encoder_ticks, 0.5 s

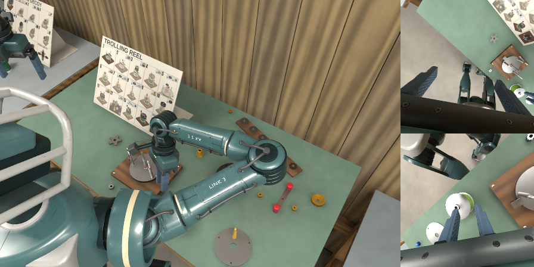R joints 113 61 -111 132 -62 86 -57, 262 -206 157, -34 8 -94, 80 56 -24, 30. L joints 147 33 -122 82 -45 102 -140, 438 208 415, -1 0 -100, 0 -100 0, 110. Torso joints 374. Base. Camera -223 -403 990, 64 9 -77, 11 -99 -3
3339,2746,786,3551,1348,3025,1399,30,3723,2422,657,2976,1532,3203,451,110,374,0,0,2048

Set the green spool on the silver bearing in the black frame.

3229,2880,746,3595,1287,3043,864,30,3722,2422,656,2976,1531,3203,450,110,374,0,0,2048
